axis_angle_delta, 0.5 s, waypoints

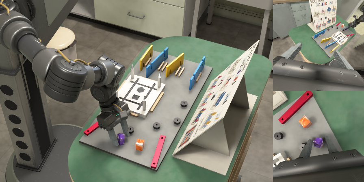R 468 -323 35, 29 -14 -95, -44 -90 0, 45. L 510 370 295, 43 -68 -59, -85 -53 0, 110. Base. Camera 821 -1314 1246, -21 70 -68, 96 28 -1

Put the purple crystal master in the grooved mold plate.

right position: 0.0 0.0 0.0; gripper: 0.7
left position: 0.0 0.0 0.0
base: 0.0 0.0 0.0
